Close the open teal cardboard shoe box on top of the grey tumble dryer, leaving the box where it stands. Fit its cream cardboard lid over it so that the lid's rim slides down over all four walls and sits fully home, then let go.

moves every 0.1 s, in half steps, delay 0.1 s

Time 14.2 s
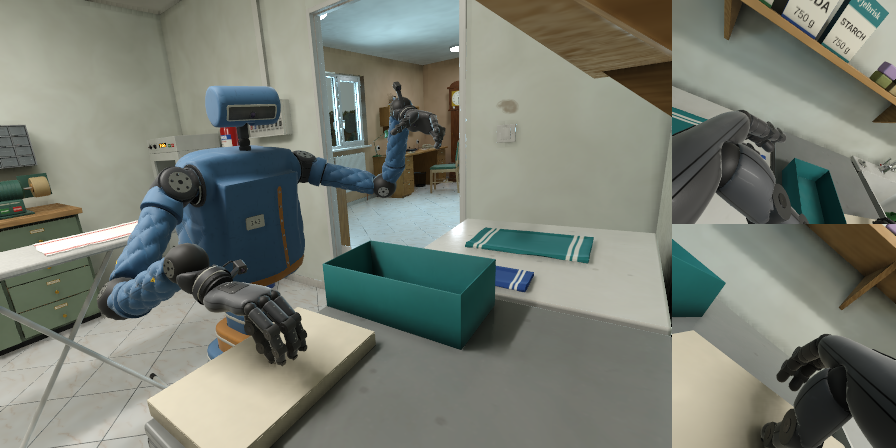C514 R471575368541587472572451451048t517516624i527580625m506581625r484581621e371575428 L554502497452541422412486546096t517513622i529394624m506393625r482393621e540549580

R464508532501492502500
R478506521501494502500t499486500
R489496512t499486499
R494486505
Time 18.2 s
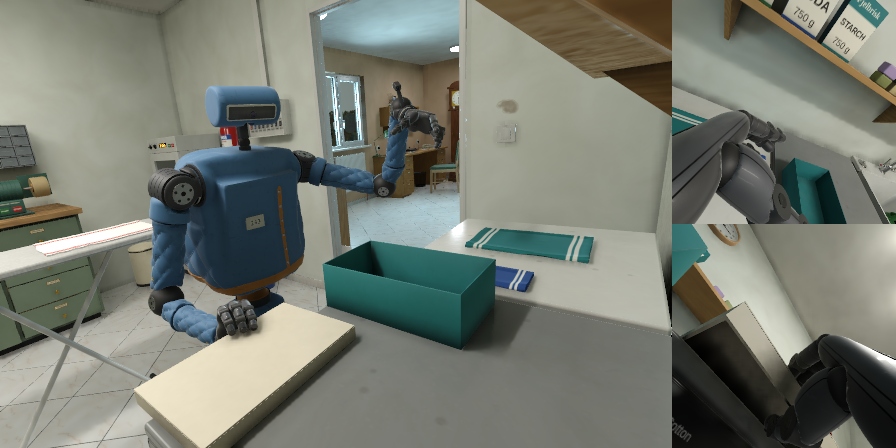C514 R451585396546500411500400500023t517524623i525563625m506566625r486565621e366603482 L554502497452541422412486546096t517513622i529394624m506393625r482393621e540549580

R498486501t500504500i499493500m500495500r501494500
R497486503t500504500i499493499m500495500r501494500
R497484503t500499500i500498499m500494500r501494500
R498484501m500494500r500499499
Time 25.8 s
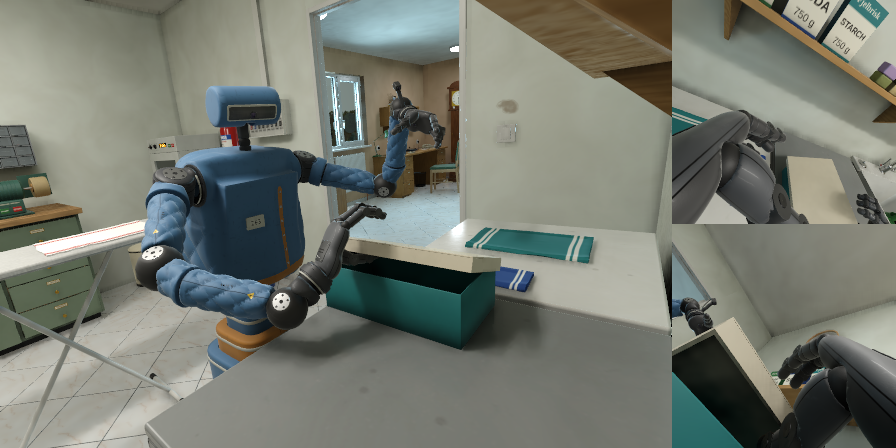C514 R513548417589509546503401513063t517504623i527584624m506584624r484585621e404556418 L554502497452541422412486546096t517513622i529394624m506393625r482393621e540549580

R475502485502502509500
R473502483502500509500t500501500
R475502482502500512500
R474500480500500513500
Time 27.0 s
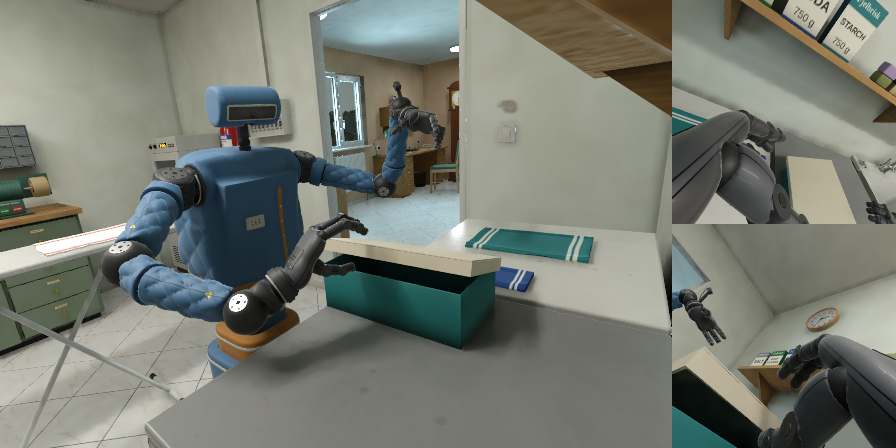C514 R502550408587523544520403511059t517509623i527584624m506584624r484585621e391550414 L554502497452541422412486546096t517513622i529394624m506393625r482393621e540549580

hold
hold
R501498502
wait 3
R504488505500504503500
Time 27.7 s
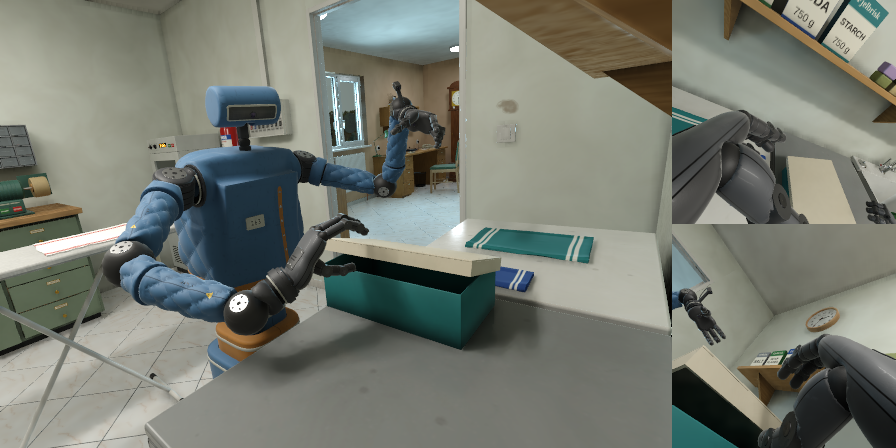C514 R502551407587523544520403511059t517509623i527584624m506584624r484585621e391551414 L554502497452541422412486546096t517513622i529394624m506393625r482393621e540549580

R511476507499510508500
R519462513498518517500
R529454520498526523500
R545460530496530527500
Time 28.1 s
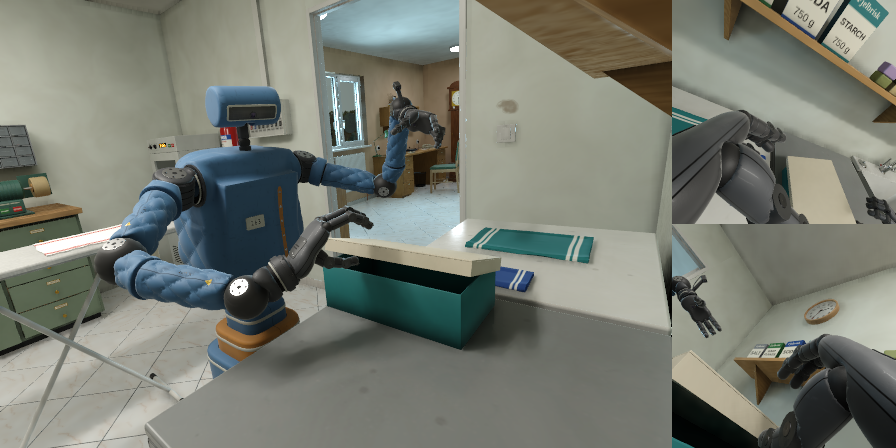C514 R505546409588529537528404510059t517509623i527584624m506584624r484585621e388548413 L554502497452541422412486546096t517513622i529394624m506393625r482393621e540549580

R560474541497530528500
R574492556499530527500
R585506565498528525500
R590510569498528525500
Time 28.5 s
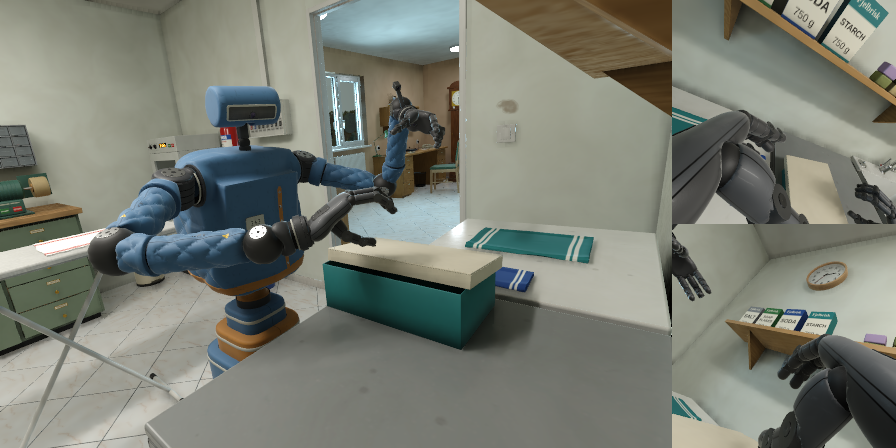C514 R519542416586548517548412502059t517509623i527584624m506584624r484585621e390543412 L554502497452541422412486546096t517513622i529394624m506393625r482393621e540549580

R590510569498528525500
R588512570498528525500
R589514567498530525500
R587514565498528525500
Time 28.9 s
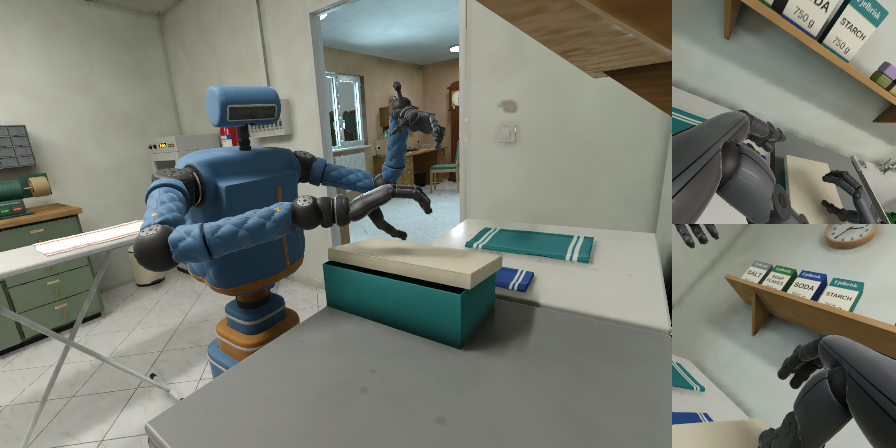C514 R538546430576564499564424492059t517509623i527584624m506584624r484585621e410544416 L554502497452541422412486546096t517513622i529394624m506393625r482393621e540549580

R581516561496526524500
R561520546497520518500
R538526531499514511500
R516534513499508506500
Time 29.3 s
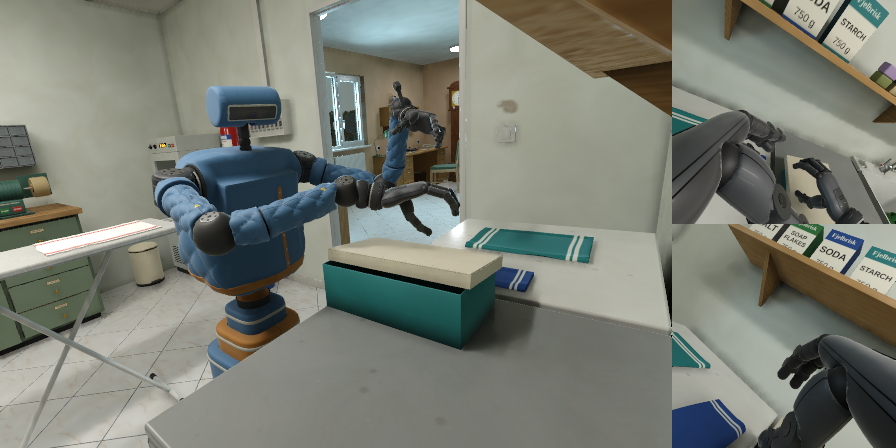C514 R555550442562577484574436480059t517509623i527584624m506584624r484585621e433542429 L555502497452541422412486546096t517513622i529394624m506393625r482393621e540548580

R501536502
R496526495
R493514495
R488504489
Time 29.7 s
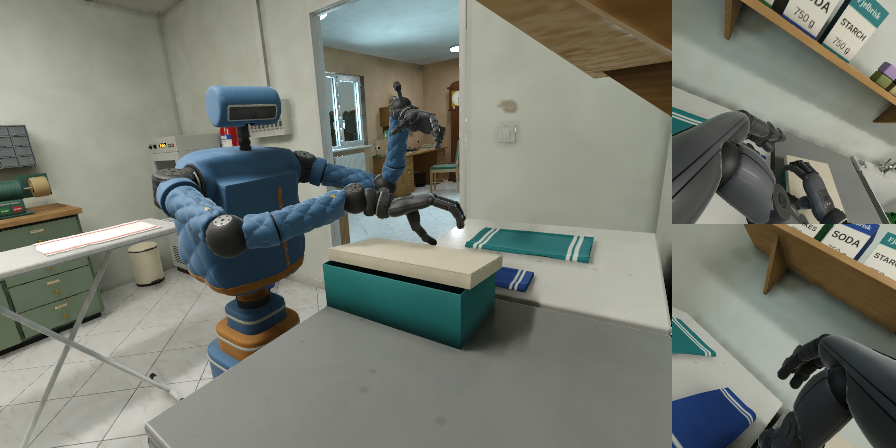C514 R557558443560578482575438477059t517509623i527584624m506584624r484585621e436546432 L554502497452541422412486546096t517513622i529394624m506393625r482393621e540549580

R481500480
R477498475
R478498477
R486498486t499498500
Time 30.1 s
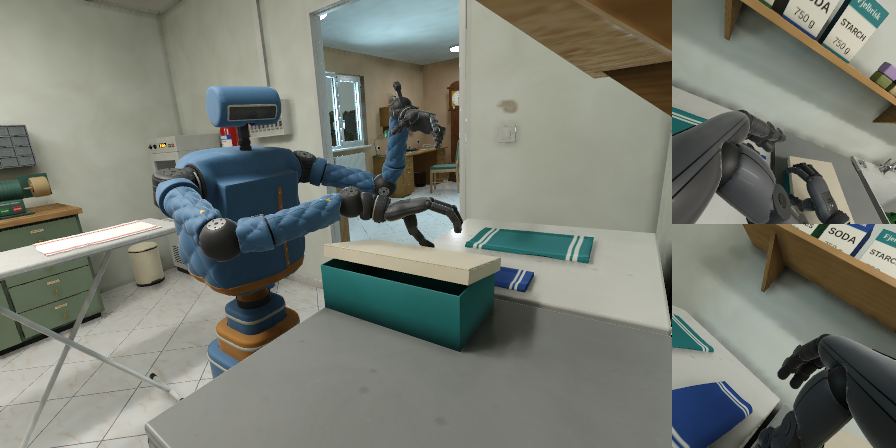C514 R554559439560578482575438477058t517510623i527584624m506584624r484585621e433547430 L554502497452541422412486546096t517513622i529394624m506393625r482393621e540549580

hold
hold
R497498503
hold
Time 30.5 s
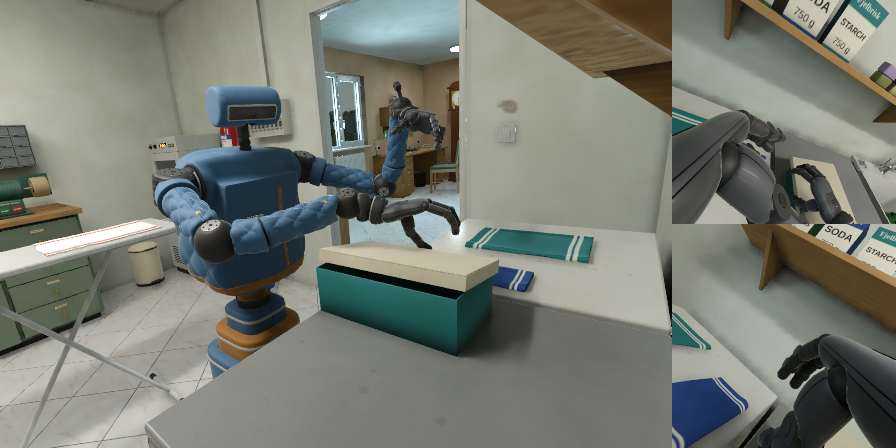C514 R553559437560578482575438477058t517509623i527584624m506584624r484585621e431547428 L554502497452541422412486546096t517513622i529394624m506393625r482393621e540549580

Rt499498501
hold
hold
hold
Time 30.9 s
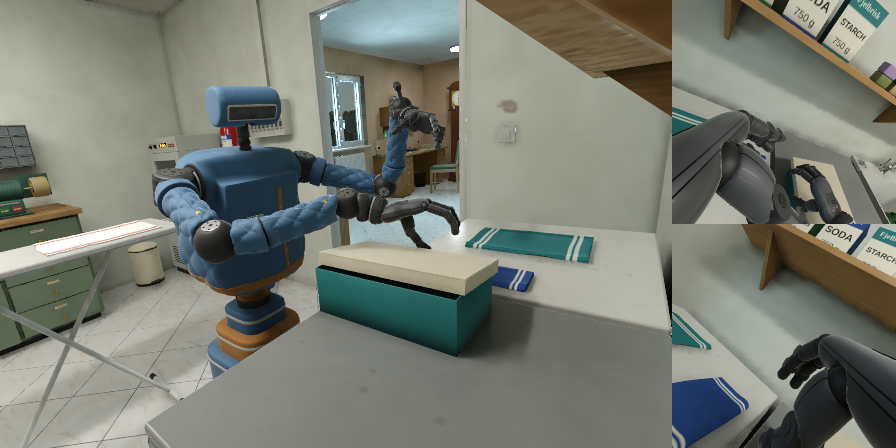C514 R553559438560578482575438477060t516508624i527584624m506584624r484585621e431547428 L554502497452541422412486546096t517513622i529394624m506393625r482393621e540549580

Rt501500500
R498494501t501494499i501507500m500507500r499507500 L496500498500500497500
R500488503t501489499i501512500m500513500r499512500 L495508488502502493500
R498480501t500484499i501516500m500517500r499516500 L493518472504506486500
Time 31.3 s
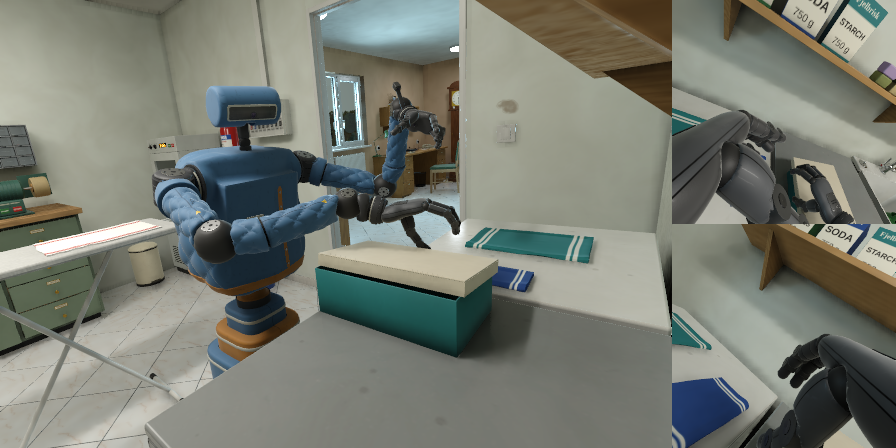C514 R553558438560578482575438477066t517505624i527588625m506588625r484588621e431547428 L554503497453542422412487546096t517513622i529394624m506393625r482393621e540549580

R493470495t500484498i501515499m500517500r499513500e502476493 L489532449507510474500
R486460483m500511500 L485544432510512466500
R476454471500498500500i500505499r499506500 L485552419511514460500
R465458454501496502500 L487556415513514456500
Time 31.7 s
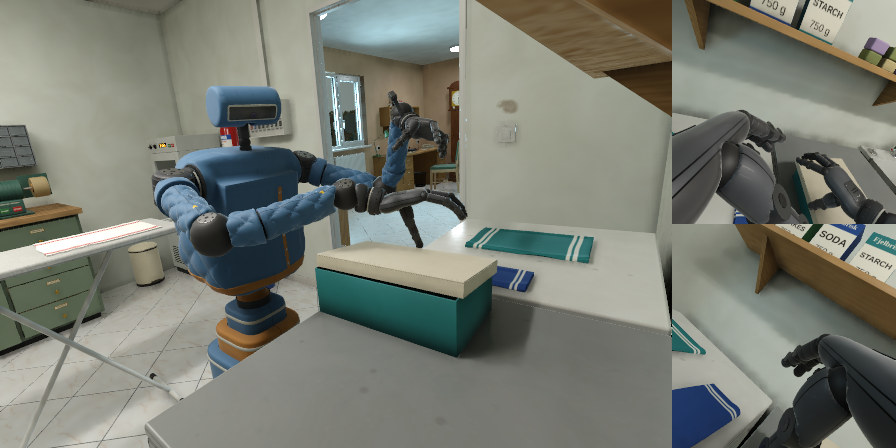C514 R551552435560578482575438478096t517488622i529605624m506607625r482603621e430543427 L553512484457556429415503553096t517513622i529394623m506393625r482393621e539550576

R455464442501492502500 L489558414513514456500
R449468431498490501500 L490556415512516454500
R443476425500486503500e435460462 L493554415512516454500
R442482423500484503500e432450465 L494550417513514456500
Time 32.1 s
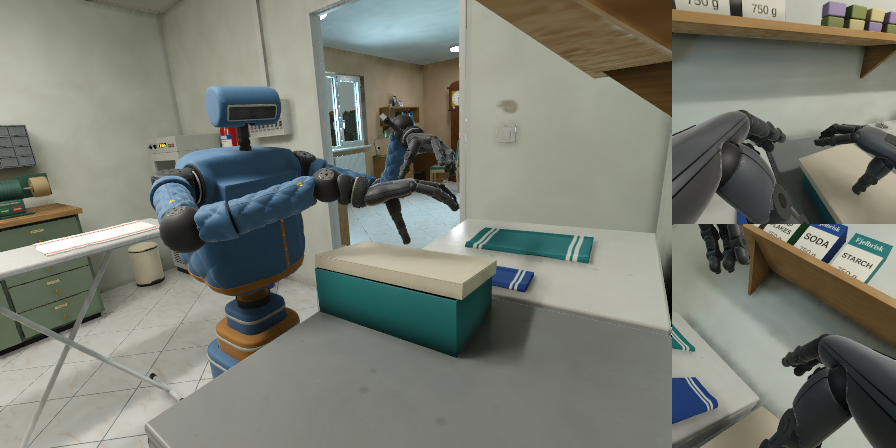C514 R542545422560579486577438483096t517487622i529606623m506607625r482607621e420536419 L551526465472575440428524565096t517513622i529394623m506393625r482393621e537551567

R443484425501484502500e442452473 L496544423511512460500
R446488431503484503500e449470482 L498542429510512461500
R451492437501486502500e460496489 L500538430510512461500
R453500443500486500500e469522494 L500538430511512463500
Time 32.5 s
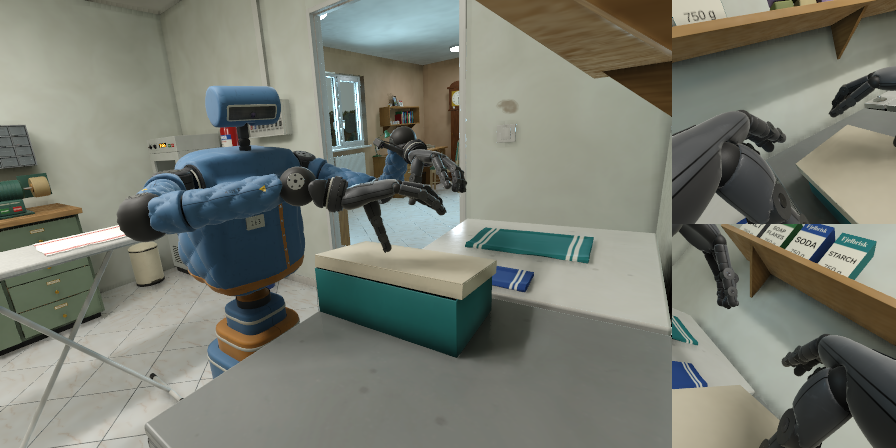C514 R529542405560580494580440492096t517487622i529606623m506607625r482607621e406527412 L552537448492586450445538574096t517513622i529394623m506393625r482393621e534549557

R458514452500484497500 L500538430509512464500
R461528462501482492500 L498542432508512465500
R467546475500484487500 L498544444507510471500
R477558488500486487500 L497544461505506481500
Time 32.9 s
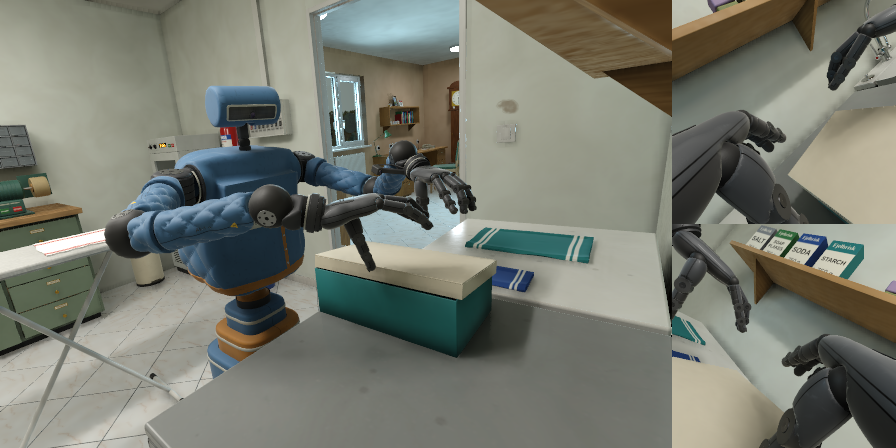C514 R520547395564577502577436501096t517487622i529606623m506607625r482607621e399534411 L552547433511589456464545582096t517513622i529394623m506393625r482393621e530546546

R489560499500490490500 L495542478501502492500
R497554505499494493500 L494542489
R498542507499498496500 L495534497500500500500
R501528507 L494520499
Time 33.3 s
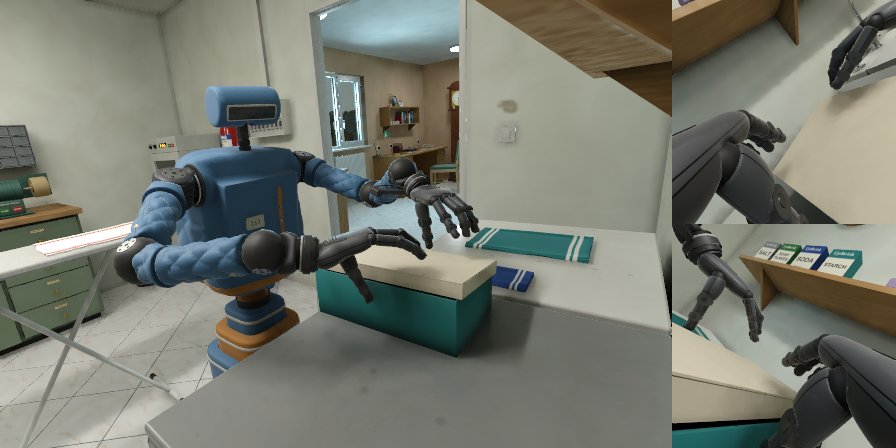C514 R518560394569572506572431506096t517487622i529606623m506607625r482607621e397549414 L552557427516589458469545583096t517513622i529394623m506393625r482393621e526549542

R505514509499500498500 L496508501
R511502517 L498498501
R515496524 L498494501
R516496526 L496492501
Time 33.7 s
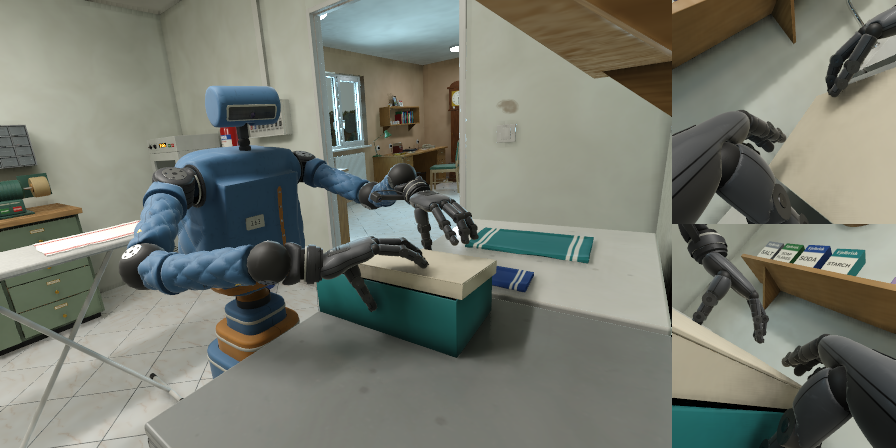C514 R520563396569572506571430506096t517487622i529606623m506607625r482607621e398553416 L551559427516589458469545584096t517513622i529394623m506393625r482393621e525550541

R517496524e517494502 L496492501
R517496524e517492502
R512496521t501501501e514496501 L498494501
hold
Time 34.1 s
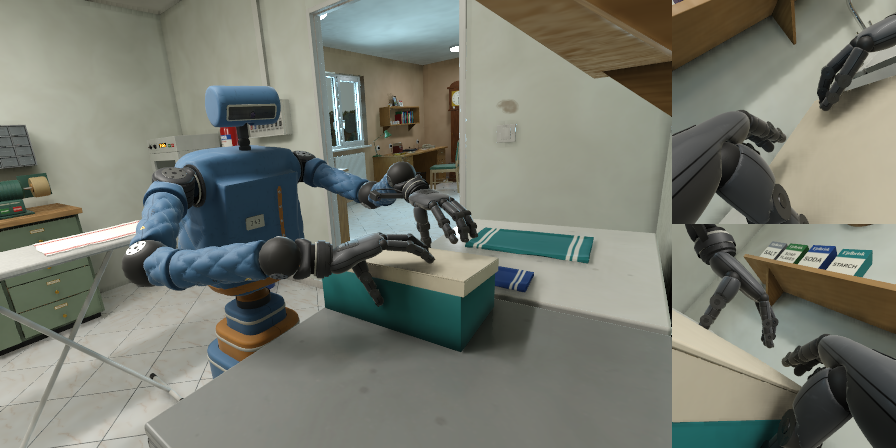C514 R524563400569572505572430506096t516486621i529606623m506607625r482607621e400551416 L551558426516589458469545584096t517513622i529394623m506393625r482393621e525550541

hold
Rt502502501
Rt502502501
hold
Rt501503501 L498498504
Rt501503501 L497496505t501499500
Lt502499500
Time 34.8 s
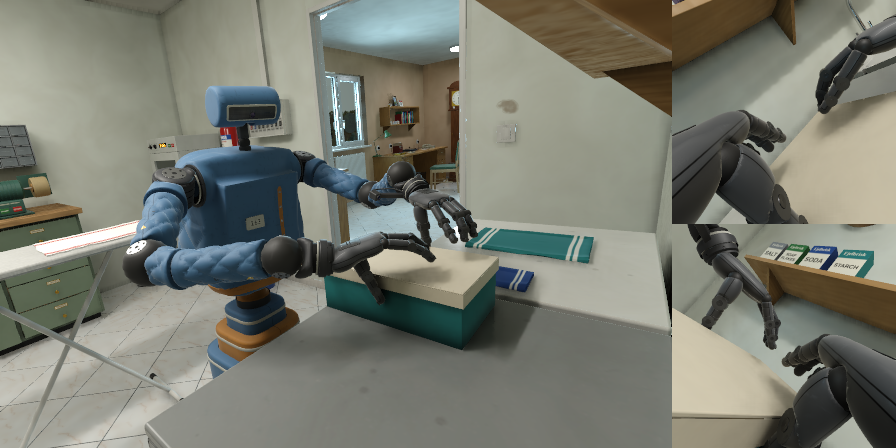C514 R524563401569572506572430506096t517486622i529606623m506607625r482607621e400551416 L550558426516589458469545584096t516513622i529394623m506393625r482393621e525549541

L498496504
hold
hold
hold
hold
